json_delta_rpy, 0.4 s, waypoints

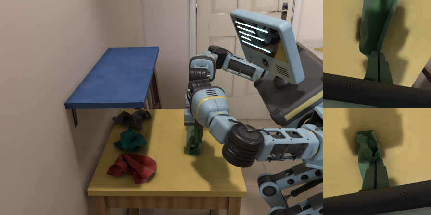R 506 -62 53, 0 1 -100, -100 0 0, 2. L 513 111 67, 1 1 -100, -100 0 -1, 2. Base. Camera 561 1156 715, 8 -90 -44, -100 -6 -5

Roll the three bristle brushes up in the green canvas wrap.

{"right": {"position": {"x": 26.9, "y": -1.1, "z": 13.1}, "rotation": {"roll": 0.0, "pitch": -0.1, "yaw": 0.0}, "grip": 0.03}, "left": {"position": {"x": 33.5, "y": -1.6, "z": 16.5}, "rotation": {"roll": 0.0, "pitch": 0.0, "yaw": 0.5}}}
